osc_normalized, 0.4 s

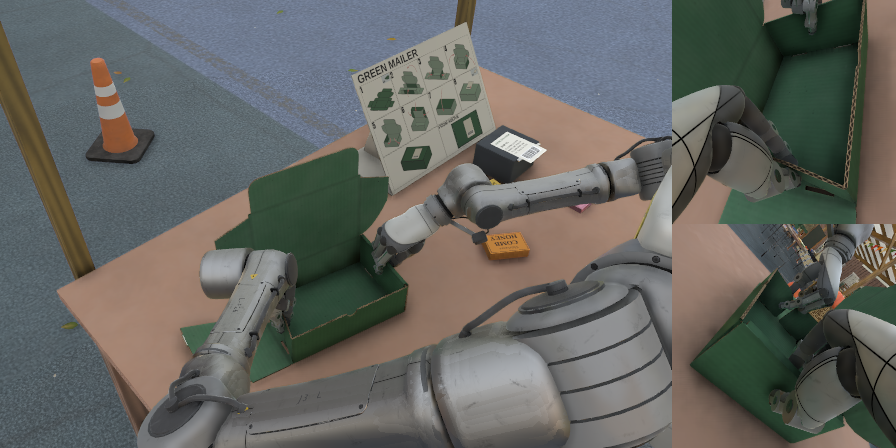R 570 -92 55, 31 19 -93, 21 94 26, 0, tips 18 43 131, 19 62 134, 7 48 68, -11 47 61. L 609 139 46, -11 3 -99, -41 91 7, 0, tips 17 -39 135, 20 -54 134, 7 -48 68, -11 -46 59. Base. Camera 24 559 938, 54 -51 -67, -69 -73 0

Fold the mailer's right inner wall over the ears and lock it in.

[0.003, 0.014, -0.029, -0.352, 0.080, -0.006, 1.00, 0.000, 0.000, 0.000, 0.002, 0.007, 0.006, 0.000, 0.000, 0.000, 0.000, 0.000, 0.000, 0.000, 0.000, 0.000, 0.000, 0.000, 0.000, 1.00, 0.000, 0.000, -0.006, 0.000, 0.000, 0.000, 0.000, 0.000, 0.000, 0.000, 0.000, 0.000, 0.000, 0.000, 0.000]
